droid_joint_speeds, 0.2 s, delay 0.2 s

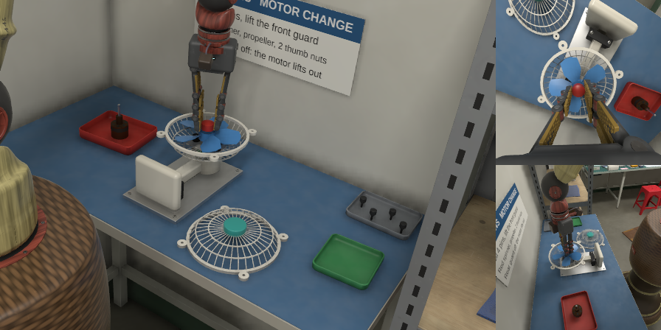R joints -12 17 33 91 0 40 -27, 579 119 935, -1 0 -100, -64 77 0, 26. Torso joints 248. Base. Camera -215 -705 1565, 63 56 -54, 70 -71 9

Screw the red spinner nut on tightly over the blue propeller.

[-0.01, -0.02, 0.01, 0.02, -0.03, -0.04, 1.92, 0.73, 0.000, 0.000, 0.000, 0.00]
